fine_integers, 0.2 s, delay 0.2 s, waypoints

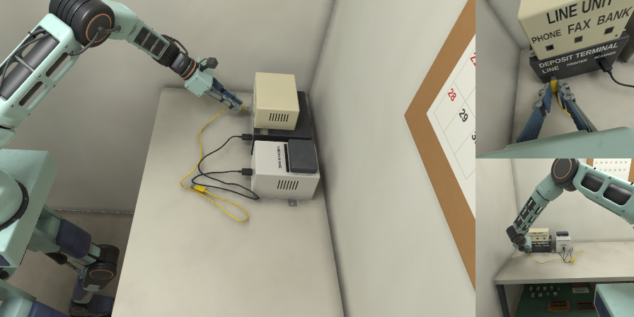R 563 473 916, 77 -1 -64, -1 -100 0, 17. Base. Camera 515 -447 1720, 5 65 -76, 100 0 7
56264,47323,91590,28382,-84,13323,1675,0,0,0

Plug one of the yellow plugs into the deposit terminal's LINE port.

57664,47329,91590,28411,-138,13323,0,-9,22,0
